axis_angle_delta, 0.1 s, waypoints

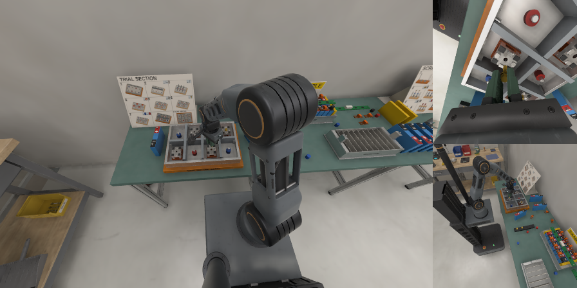R 419 147 141, -1 -1 -100, 74 67 -1, 12. Base. Head -5 56. Camera 11 160 718, 56 -5 -83, -9 -100 0

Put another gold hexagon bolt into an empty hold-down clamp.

position: -0.1 0.4 -1.4; rotation: 0.29 -0.12 0.95 1.8; gripper: 0.0
head: -0.1 -0.1
